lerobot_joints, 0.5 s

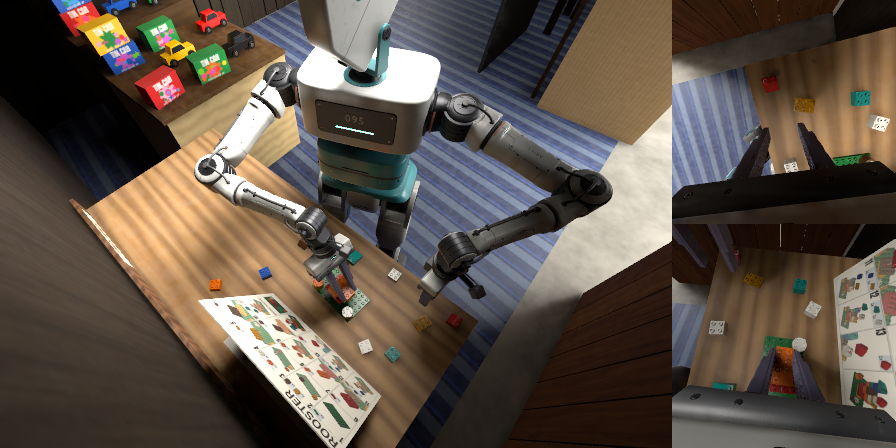R joints 73 19 -89 101 64 -64 22, 442 76 74, 19 39 -90, 89 -45 0, 30. L joints 74 69 -85 120 80 -84 115, 378 300 82, 0 0 -100, 89 -46 0, 51. Torso joints 385. Base. Camera 749 195 938, -50 -22 -84, -34 94 -4
{"right_j1.pos": 72.5, "right_j2.pos": 18.6, "right_j3.pos": -89.2, "right_j4.pos": 101.5, "right_j5.pos": 63.5, "right_j6.pos": -64.1, "right_j7.pos": 22.1, "right_grip.pos": 24, "left_j1.pos": 73.8, "left_j2.pos": 68.5, "left_j3.pos": -84.9, "left_j4.pos": 120.0, "left_j5.pos": 79.9, "left_j6.pos": -84.1, "left_j7.pos": 114.7, "left_grip.pos": 40, "t1.pos": 385.0, "forward.pos": 0.0, "left.pos": 0.0, "turn_left.pos": 0.0}

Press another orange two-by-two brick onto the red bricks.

{"right_j1.pos": 72.7, "right_j2.pos": 18.5, "right_j3.pos": -89.1, "right_j4.pos": 101.6, "right_j5.pos": 63.5, "right_j6.pos": -64.5, "right_j7.pos": 22.2, "right_grip.pos": 40, "left_j1.pos": 73.9, "left_j2.pos": 68.5, "left_j3.pos": -84.9, "left_j4.pos": 120.1, "left_j5.pos": 79.9, "left_j6.pos": -84.2, "left_j7.pos": 114.7, "left_grip.pos": 40, "t1.pos": 385.1, "forward.pos": 0.0, "left.pos": 0.0, "turn_left.pos": 0.0}
